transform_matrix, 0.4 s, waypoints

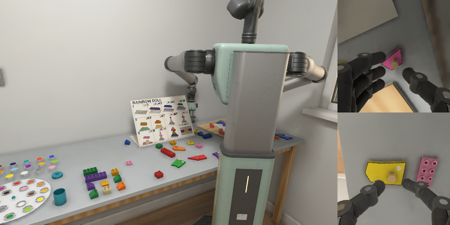R 299 -224 58, 5 4 -100, 79 61 6, 24, tips 0 -22 145, 23 99 133, 0 20 147, -23 101 131. L 585 196 58, -6 -1 -100, 100 5 -7, 24, tips 0 22 145, 23 -20 146, 0 -20 146, -23 -20 146. Base. Camera -989 345 608, 95 1 -30, 2 -100 3
right matrix: -0.616 0.786 0.048 0.299 0.788 0.615 0.039 -0.224 0.001 0.062 -0.998 0.058; gripper: 0.024; thumb: 0.000 -0.022 0.145; index: 0.023 0.099 0.133; middle: 0.000 0.020 0.147; ring: -0.023 0.101 0.131
left matrix: -0.052 0.997 -0.064 0.585 0.999 0.051 -0.013 0.196 -0.009 -0.065 -0.998 0.058; gripper: 0.024; thumb: 0.000 0.022 0.145; index: 0.023 -0.020 0.146; middle: 0.000 -0.020 0.146; ring: -0.023 -0.020 0.146
base: 0.000 0.000 0.000

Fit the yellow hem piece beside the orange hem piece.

right matrix: -0.616 0.786 0.048 0.301 0.788 0.614 0.040 -0.226 0.002 0.062 -0.998 0.029; gripper: 0.025; thumb: 0.000 -0.021 0.145; index: 0.023 0.104 0.127; ring: -0.023 0.103 0.128
left matrix: -0.053 0.997 -0.060 0.584 0.999 0.053 -0.004 0.195 -0.001 -0.060 -0.998 0.029; gripper: 0.025; index: 0.023 -0.021 0.146; middle: 0.000 -0.020 0.147; ring: -0.023 -0.021 0.147
